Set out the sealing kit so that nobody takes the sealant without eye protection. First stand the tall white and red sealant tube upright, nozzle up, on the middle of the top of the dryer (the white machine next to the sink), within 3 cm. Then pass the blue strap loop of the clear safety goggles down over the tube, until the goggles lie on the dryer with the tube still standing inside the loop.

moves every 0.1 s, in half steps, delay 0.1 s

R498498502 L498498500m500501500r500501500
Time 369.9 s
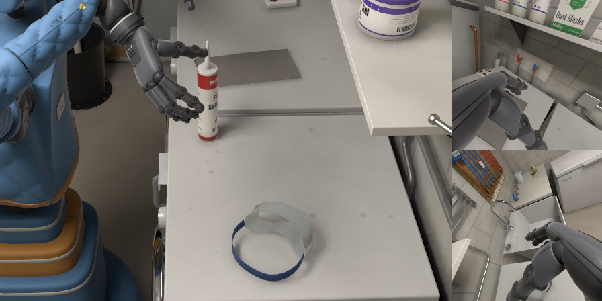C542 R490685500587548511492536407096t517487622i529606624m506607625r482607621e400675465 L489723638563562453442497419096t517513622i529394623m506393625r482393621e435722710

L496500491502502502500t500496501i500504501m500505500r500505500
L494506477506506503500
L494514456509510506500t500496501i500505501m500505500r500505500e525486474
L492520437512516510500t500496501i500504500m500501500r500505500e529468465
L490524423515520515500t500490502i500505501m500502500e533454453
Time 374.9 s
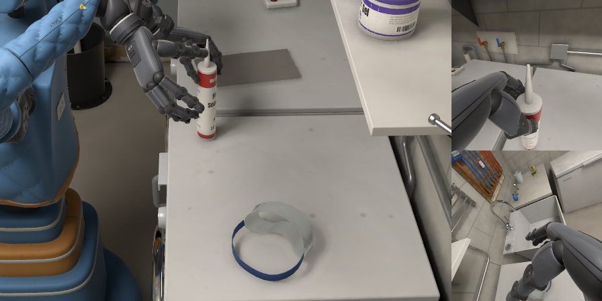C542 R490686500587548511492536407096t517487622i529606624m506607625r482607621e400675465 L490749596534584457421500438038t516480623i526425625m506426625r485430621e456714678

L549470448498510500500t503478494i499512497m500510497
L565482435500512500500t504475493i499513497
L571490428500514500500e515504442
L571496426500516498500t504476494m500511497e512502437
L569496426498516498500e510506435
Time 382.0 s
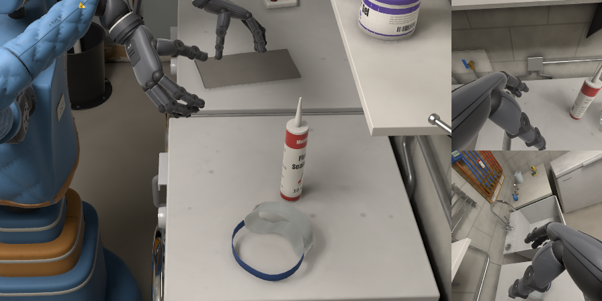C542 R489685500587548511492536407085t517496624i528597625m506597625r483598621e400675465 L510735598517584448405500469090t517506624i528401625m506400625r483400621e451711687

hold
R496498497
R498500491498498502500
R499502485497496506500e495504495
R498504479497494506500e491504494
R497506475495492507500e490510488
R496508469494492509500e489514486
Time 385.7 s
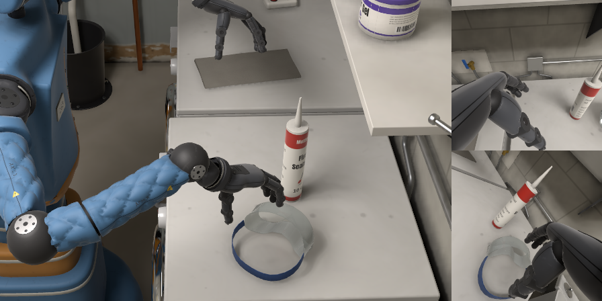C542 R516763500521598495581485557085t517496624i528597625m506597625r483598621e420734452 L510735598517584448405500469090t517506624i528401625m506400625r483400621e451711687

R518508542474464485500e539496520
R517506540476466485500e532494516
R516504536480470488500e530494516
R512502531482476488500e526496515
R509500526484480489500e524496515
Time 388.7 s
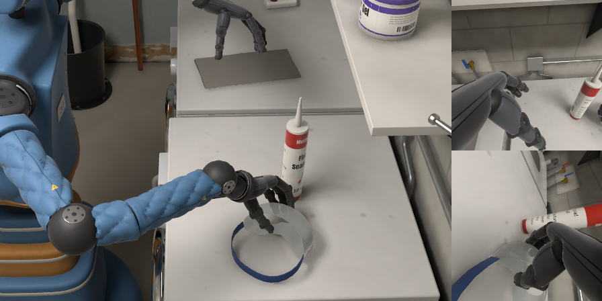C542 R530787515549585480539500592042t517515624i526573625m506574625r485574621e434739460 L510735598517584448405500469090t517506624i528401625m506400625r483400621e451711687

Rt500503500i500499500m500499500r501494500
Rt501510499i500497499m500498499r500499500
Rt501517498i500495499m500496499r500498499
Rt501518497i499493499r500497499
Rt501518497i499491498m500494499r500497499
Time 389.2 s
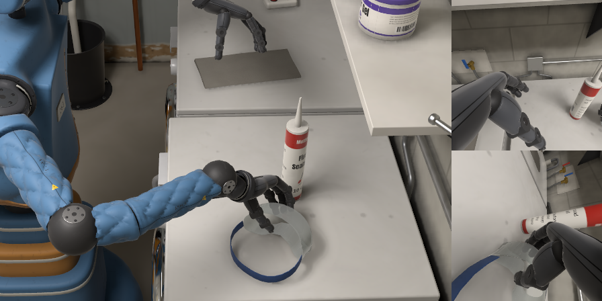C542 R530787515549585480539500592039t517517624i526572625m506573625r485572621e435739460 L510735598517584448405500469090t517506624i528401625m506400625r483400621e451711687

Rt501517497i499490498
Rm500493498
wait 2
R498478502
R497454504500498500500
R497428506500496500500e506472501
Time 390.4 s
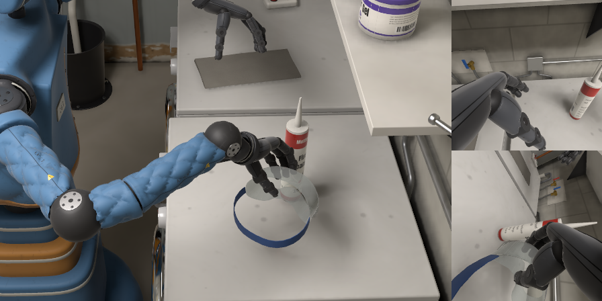C542 R530759518551585485529500596039t517517624i526572625m506572625r485571621e437730461 L510735598517584448405500469090t517506624i528401625m506400625r483400621e451711687

R499392518500484500500e528462524
R499392518500484500500e529458528
R499392518500484500500e530456532
R499394518500484500500e530456536
R499396526500484500500e536454546
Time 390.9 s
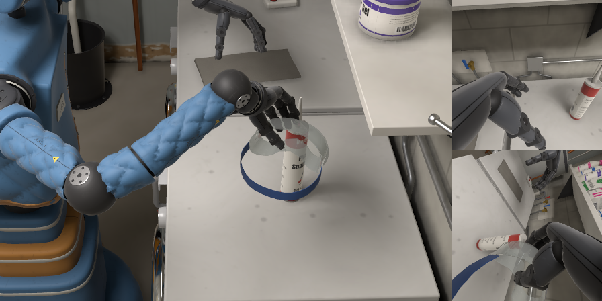C542 R530730522552585493513500599039t517517624i526572625m506572625r485571621e443720467 L510735598517584448405500469090t517506624i528401625m506400625r483400621e451711687

R501400539500484498500e537450552
R505420560498486498500t499517497m500494499r500498500
R505438578498484500500
R506466595500484500500
R507490601500484500500
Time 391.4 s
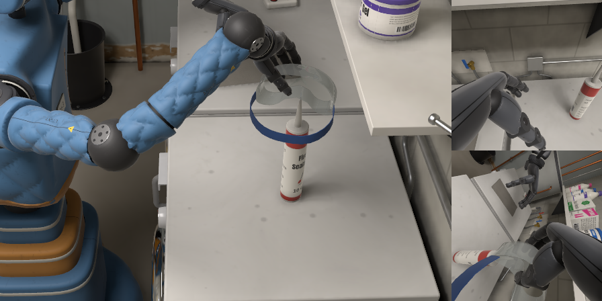C542 R532709538553585501497500600039t516517624i526572625m506573625r485572621e453707482 L510735598517584448405500469090t517506624i528401625m506400625r483400621e451711687

R508506599500484500500
R505512591500484498500e523498559
R503510570500488498500
R501504547500492498500
R497500526
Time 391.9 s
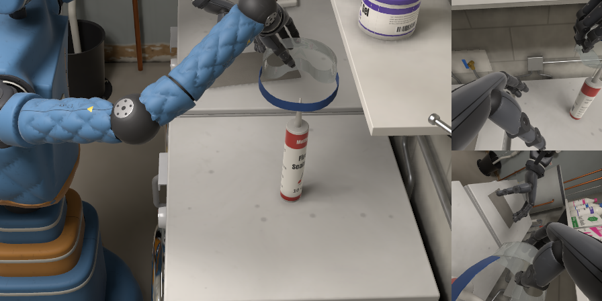C542 R534711562552585508484500599039t516517624i526572625m506573625r485572621e460705497 L510735598517584448405500469090t517506624i528401625m506400625r483400621e451711687

R497500507
hold
hold
Rt502517497m500494498r500497499
hold
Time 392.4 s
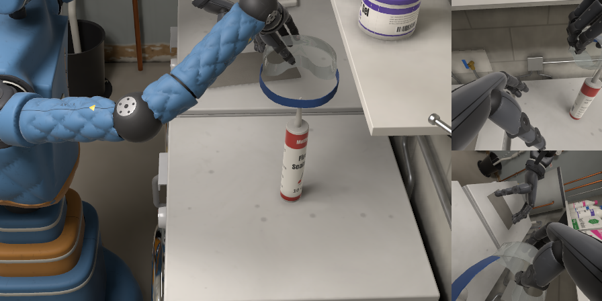C542 R534711564552585509483500599039t516517624i526572625m506573625r485572621e461706499 L510735598517584448405500469090t517506624i528401625m506400625r483400621e451711687

hold
R496496497
hold
hold
hold
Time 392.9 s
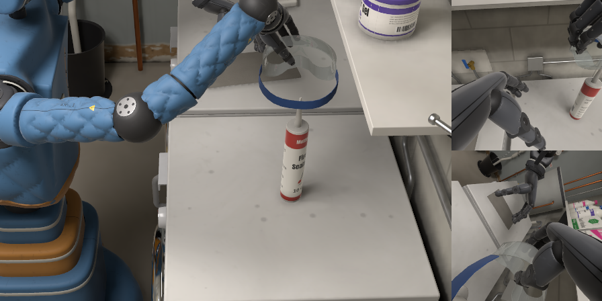C542 R534711563552585509483500599039t517517624i526572625m506572625r485572621e461706499 L510735598517584448405500469090t517506624i528401625m506400625r483400621e451711687

R496518499
R496542497
R499564496
R498578498
R496590499e499548475
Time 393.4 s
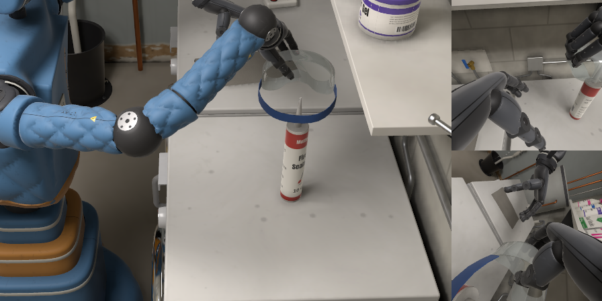C542 R534723563552585509483500599039t517517624i526572625m506572625r485571621e461711495 L510735598517584448405500469090t517506624i528401625m506400625r483400621e451711687

R496592499e496546477
R496590499500500500500
R496594499
R498592500t500517497
R496592499
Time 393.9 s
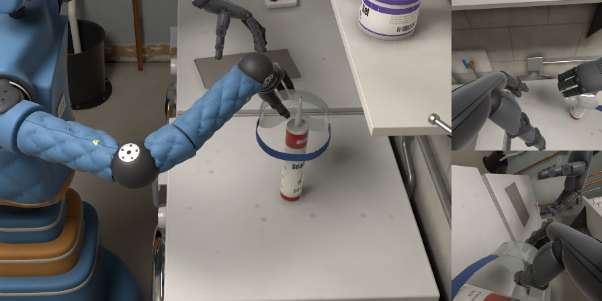C542 R534749562552585509483500599039t517517624i526572625m506572625r485571621e459725489 L510735598517584448405500469090t517506624i528401625m506400625r483400621e451711687

R496592501e495542495
R496592501
R498590500
R498588500
R498570502
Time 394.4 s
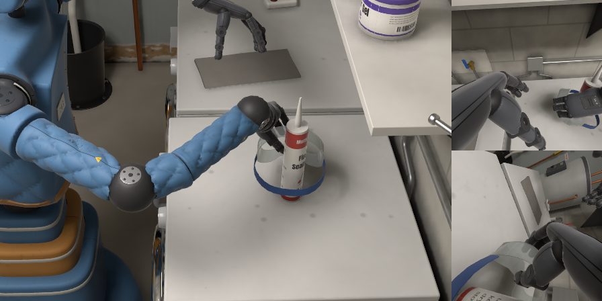C542 R534776562552585509483500599039t517517624i526572625m506572625r485572621e457738486 L510735598517584448405500469090t517506624i528401625m506400625r483400621e451711687

R496550501
R496532499
R498522500
R498508502
R498500502
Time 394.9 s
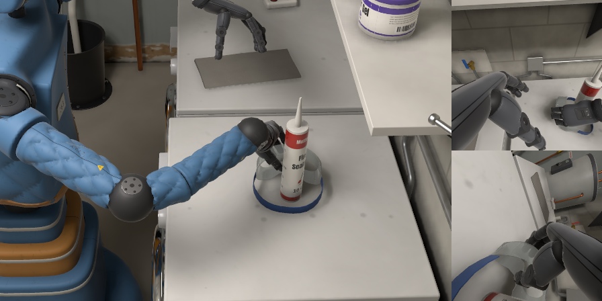C542 R534787562552585509483500599039t517517624i526571625m506572625r485572621e456745487 L510735598517584448405500469090t517506624i528401625m506400625r483400621e451711687

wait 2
Rt500513498i500493499m500496499r500498500
Rt500504500i500498500m500499500r500499500
Rt500499500i500501500m500501500r500501500
Rt500499500i500501500m500501500r500501500
Rt500499500i500502500m500502500r500502500
Rt500498500i500502500m500502500r500503500
Rt500495500i501507500m500506500r499507500
Rt501491500i501512500m500511500r499512500
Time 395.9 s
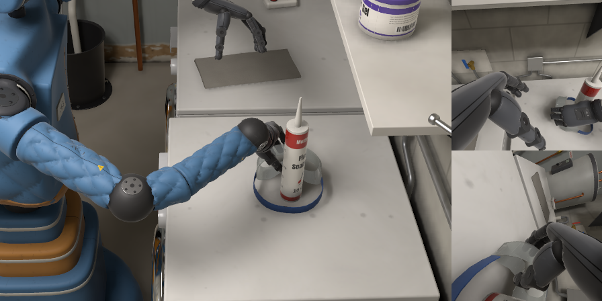C542 R534788562552585509483500599045t516514624i526575625m506576625r485575621e456745487 L510735598517584448405500469090t517506624i528401625m506400625r483400621e451711687

Rt501490500i501513500m500512500r499513500
Rt500494500
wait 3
Rt500501500
hold
hold
R496494501
R493478503e506484501
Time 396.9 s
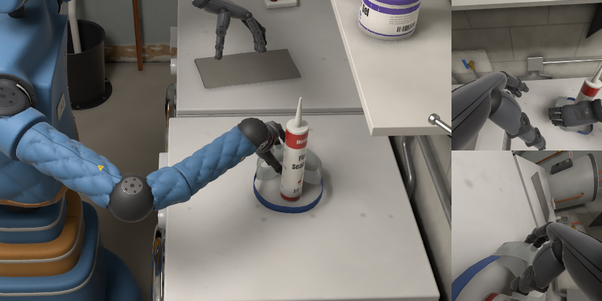C542 R534788562552585509483500599068t517504624i527589625m506589625r484589621e456745487 L510735598517584448405500469090t517506624i528401625m506400625r483400621e451711687

R491460504
R483440503
R469428502
R447426500
R429428497
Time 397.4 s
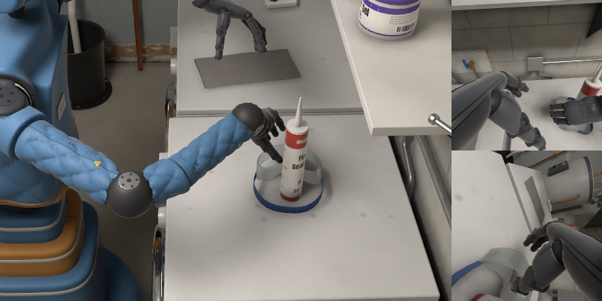C542 R530776563552585509483500599068t517504624i527589625m506589625r484589621e456739484 L510735598517584448405500469090t517506624i528401625m506400625r483400621e451711687

R422434493
R424440492e476468465
R440454495
R458468498
R478482500
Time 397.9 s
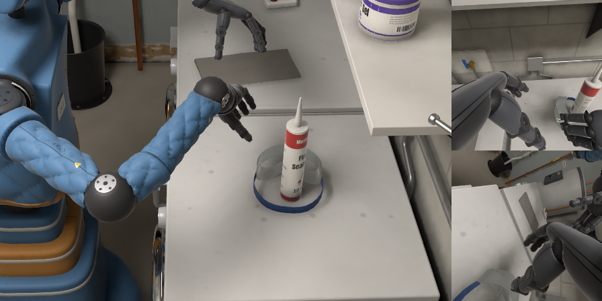C542 R511760561553585509483500599068t517504624i527589625m506589625r484589621e449731473 L510735598517584448405500469090t517506624i528401625m506400625r483400621e451711688

hold
hold
hold
hold
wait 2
R500496502
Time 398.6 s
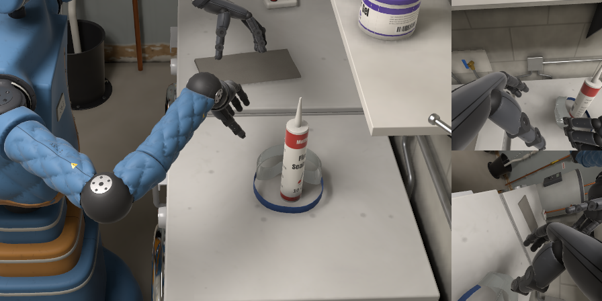C542 R509758561552585509483500599068t517504624i527589625m506589625r484589621e448730472 L510735598517584448405500469090t517506624i528401625m506400625r483400621e451711687

hold
hold
hold
hold
hold
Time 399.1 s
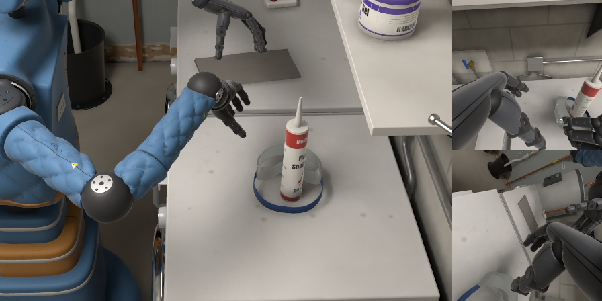C542 R509757561552585509483500599068t517504624i527589625m506589625r484589621e448730472 L510735598517584448405500469090t517506624i528401625m506400625r483400621e451711687

R498498502
hold
hold
hold
